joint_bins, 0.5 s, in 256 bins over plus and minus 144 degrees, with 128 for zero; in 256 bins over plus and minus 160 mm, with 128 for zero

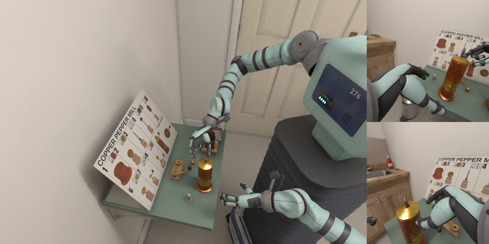R joints 31 51 -52 113 37 -38 101, 454 -85 1016, 7 73 -67, 100 -4 5, 26, tips 12 14 105, 12 68 105, 5 37 63. L joints 4 34 -44 119 7 -45 114, 374 55 962, 23 -79 -57, -96 -28 0, 76, tips 12 5 105, 20 -83 105, 5 -84 105. Torso joints 389. Base. Camera 595 397 1686, -12 -70 -70, -98 20 -3

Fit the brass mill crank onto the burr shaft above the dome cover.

141 132 113 120 135 144 108 64 128 130 128 128 126 128 128 127 128 128 128 128 128 128 128 128 241 128 128 128 128 128 128 128 128 128 128 128 128 128
